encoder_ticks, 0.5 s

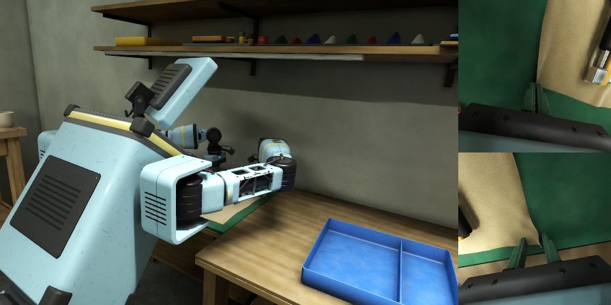R joints 126 26 -88 66 91 -94 -50, 644 -196 13, -4 -1 -100, 100 0 -4, 31. L joints 124 12 -82 62 90 -90 -39, 635 45 21, -1 -13 -99, -100 0 1, 2. Torso joints 271. Base. Camera -428 -712 513, 81 53 -27, 56 -83 5
3481,2340,1042,2794,3085,978,1482,31,3455,2179,1109,2756,3076,1026,1601,2,271,0,0,2048

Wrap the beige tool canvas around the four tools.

3478,2351,1043,2819,3085,978,1495,15,3455,2178,1109,2754,3076,1025,1600,0,271,0,0,2048
